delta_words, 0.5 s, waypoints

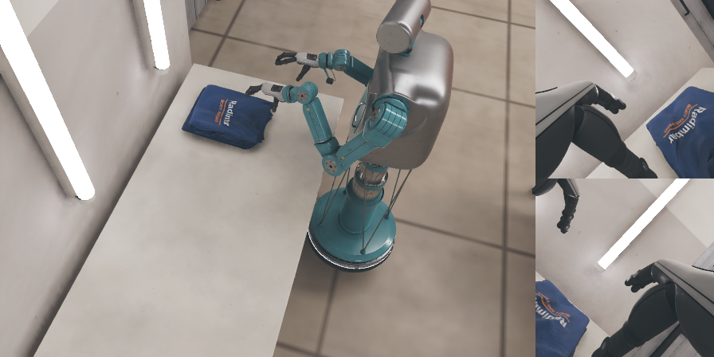R 143 1437 1519, -63 77 11, -76 -64 13, 96, tips 15 -12 123, 21 106 124, 4 106 125. L 36 1434 1342, -38 91 15, 85 41 -34, 96, tips 15 12 123, 21 -101 126, 4 -106 126. Base. Camera 1726, 3 83 56, 100 -4 0

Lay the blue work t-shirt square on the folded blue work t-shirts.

done
